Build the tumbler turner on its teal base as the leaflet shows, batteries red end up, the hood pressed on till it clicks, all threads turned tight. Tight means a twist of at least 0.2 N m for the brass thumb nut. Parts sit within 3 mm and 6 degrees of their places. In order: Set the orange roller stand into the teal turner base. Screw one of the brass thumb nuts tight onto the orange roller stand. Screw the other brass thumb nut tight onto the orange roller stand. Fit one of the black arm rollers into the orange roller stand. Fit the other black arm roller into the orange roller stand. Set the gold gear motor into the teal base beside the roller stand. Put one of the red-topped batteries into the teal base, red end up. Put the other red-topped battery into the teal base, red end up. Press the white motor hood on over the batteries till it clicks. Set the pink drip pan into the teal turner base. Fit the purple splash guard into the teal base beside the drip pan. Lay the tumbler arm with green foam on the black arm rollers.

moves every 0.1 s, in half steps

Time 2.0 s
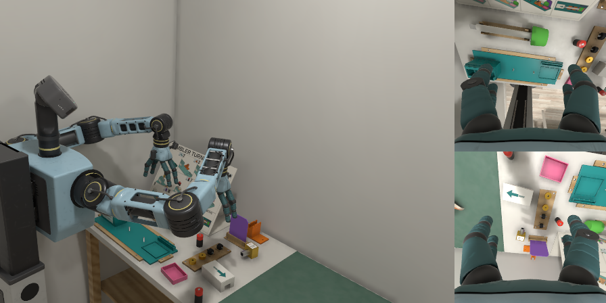C520 R501661556500600500419500559112t519434631i519566631m481566631r481434631e480627486 L445662617500600500581500441111t519566631i519434631m481434631r481566631e372625634

R496498498 L496498500
R496492498 L496494498
R496478500e501480503 L496480498e502482496
R497462501e501464503 L498462499e504466497
R497450501e501450503 L497450501e503452499
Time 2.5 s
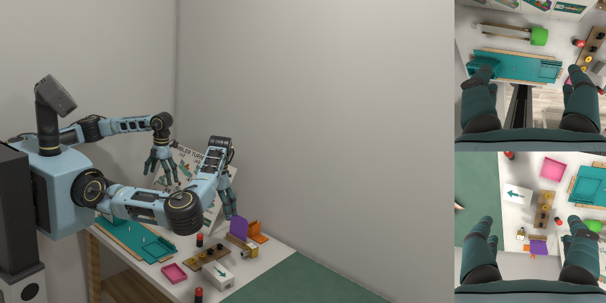C520 R501658556500600500419500559112t519434631i519566631m481566631r481434631e480624486 L445660617500600500581500441111t519566631i519434631m481434631r481566631e372623634

R496452498e500448500 L496452500e503450499
R496466498e500462500 L496466500e500464500
hold
hold
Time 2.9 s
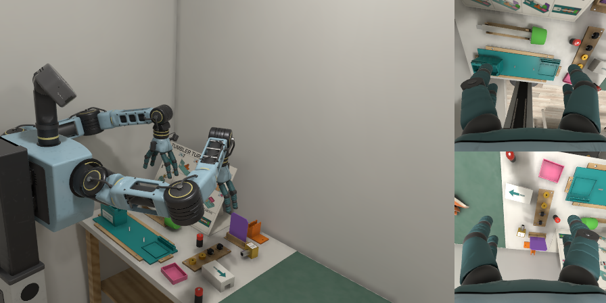C520 R501652556500600500419500559112t519434631i519566631m481566631r481434631e480618486 L445653617500600500581500441111t519566631i519434631m481434631r481566631e372616635

hold
hold
L496498498
hold
B499499502
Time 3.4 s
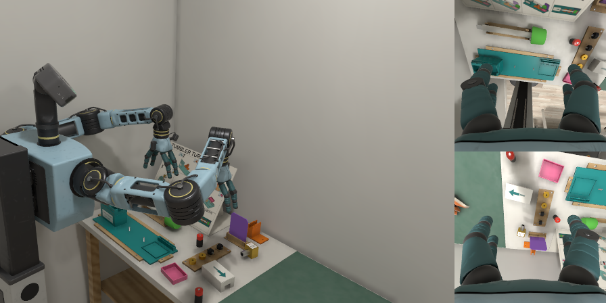C520 R501652556500600500419500559112t519434631i519566631m481566631r481434631e480618486 L445653617500600500581500441111t519566631i519434631m481434631r481566631e372616634

B494491513
B486478530
B480466546
B477461553
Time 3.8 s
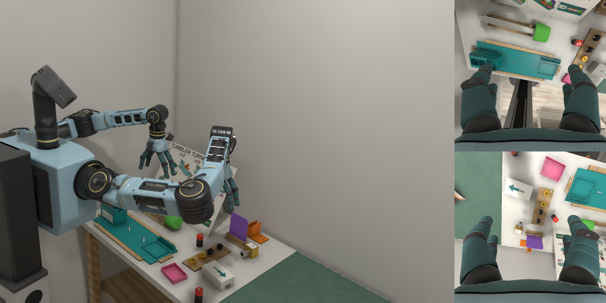C520 R503652559500600500414500551112t519434631i519566631m481566631r481434631e487618486 L441653615500600500586500449111t519566631i519434631m481434631r481566631e368616626

B478464549
B484474536
B493488516
hold
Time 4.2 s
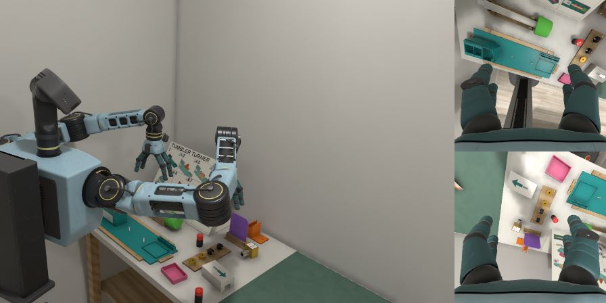C520 R505652561500600500410500543112t519434631i519566631m481566631r481434631e497617489 L439653610500600500590500457111t519566631i519434631m481434631r481566631e364616615

hold
hold
hold
hold
